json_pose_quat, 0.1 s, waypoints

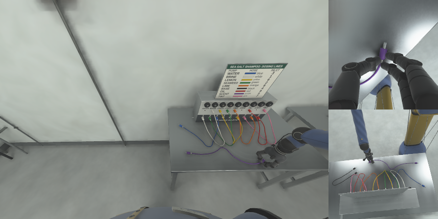R 466 -769 875, 0 -1 -100, -83 -56 0, 3, tips 0 -16 175, 15 14 178, -15 3 177. Base. Camera 137 -13 1746, 73 -1 -68, -1 -100 -1
{"arm": {"position": [0.466, -0.769, 0.875], "rotation": [0.002, 0.884, -0.468, 0.004], "gripper": 0.003, "thumb": [0.000, -0.016, 0.175], "index": [0.015, 0.014, 0.178], "middle": [-0.015, 0.003, 0.177]}, "base": [0.000, 0.000, 0.000]}

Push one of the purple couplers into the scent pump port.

{"arm": {"position": [0.471, -0.793, 0.874], "rotation": [0.003, 0.909, -0.416, 0.007], "gripper": 0.000, "thumb": [0.000, 0.000, 0.168], "index": [0.015, -0.001, 0.172], "middle": [-0.015, -0.010, 0.170]}}
